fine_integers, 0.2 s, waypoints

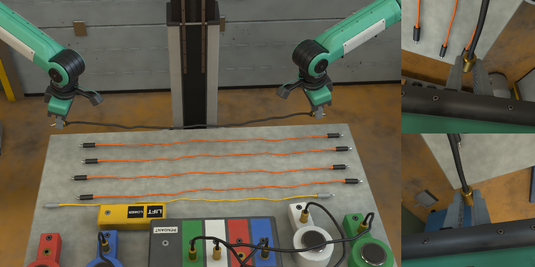R 361 -383 107, -5 -27 -96, 99 -16 -1, 15. L 373 325 122, -6 24 -97, -98 -21 1, 15. Base. Camera 1355 -41 1108, -68 3 -73, 5 100 0
36109,-38274,10683,22506,19140,-3201,1528,37251,32461,12167,-23163,18645,3009,1528,0,0,0

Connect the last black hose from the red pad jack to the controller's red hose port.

40870,-38477,16224,25469,18644,-811,36,44061,31048,18409,-26499,17486,444,31,-11,-11,-2
